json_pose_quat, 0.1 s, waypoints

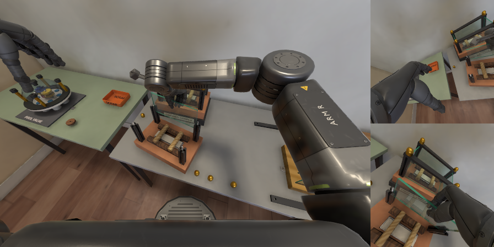R 493 56 251, -2 2 -100, 92 -39 -2, 0, tips 15 36 125, 21 51 126, 4 51 124, -13 49 122, -28 49 109. L 372 359 472, 0 0 -100, -100 0 0, 96, tips 15 12 123, 21 -106 124, 4 -106 125, -13 -107 122, -28 -104 102. Base. Head 0 51. Camera 70 3 649, 62 0 -79, 0 -100 0
{"right": {"position": [0.493, 0.056, 0.251], "rotation": [0.011, -0.834, -0.551, 0.003], "gripper": 0.000, "thumb": [0.015, 0.036, 0.125], "index": [0.021, 0.051, 0.126], "middle": [0.004, 0.051, 0.124], "ring": [-0.013, 0.049, 0.122], "little": [-0.028, 0.049, 0.109]}, "left": {"position": [0.372, 0.359, 0.472], "rotation": [0.002, 0.707, -0.707, 0.001], "gripper": 0.096, "thumb": [0.015, 0.012, 0.123], "index": [0.021, -0.106, 0.124], "middle": [0.004, -0.106, 0.125], "ring": [-0.013, -0.107, 0.122], "little": [-0.028, -0.104, 0.102]}, "base": [0.000, 0.000, 0.000], "head": [-0.001, 0.898]}

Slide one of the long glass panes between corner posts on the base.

{"right": {"position": [0.493, 0.056, 0.191], "rotation": [0.005, -0.833, -0.554, -0.001], "thumb": [0.016, 0.060, 0.115], "index": [0.021, 0.043, 0.123], "middle": [0.005, 0.049, 0.123], "ring": [-0.012, 0.045, 0.120], "little": [-0.028, 0.050, 0.109]}, "left": {"rotation": [0.001, 0.707, -0.707, 0.000]}, "head": [0.000, 0.897]}
